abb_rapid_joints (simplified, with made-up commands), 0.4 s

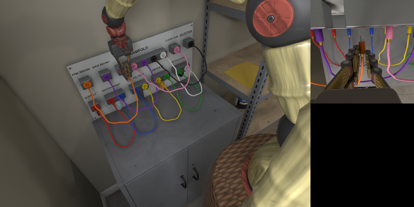R joints -18 31 23 71 -2 50 11, 712 221 298, 9 1 -100, 15 -99 1, 12. Torso joints 464. Base. Camera -45 309 781, 71 -19 -68, -36 -93 -11
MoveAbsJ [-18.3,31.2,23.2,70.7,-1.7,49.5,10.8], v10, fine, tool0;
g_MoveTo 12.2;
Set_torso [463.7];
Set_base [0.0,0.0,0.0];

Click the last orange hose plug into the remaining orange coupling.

MoveAbsJ [-17.9,34.2,21.6,67.3,-0.7,51.7,8.7], v50, fine, tool0;
g_MoveTo 0.5;
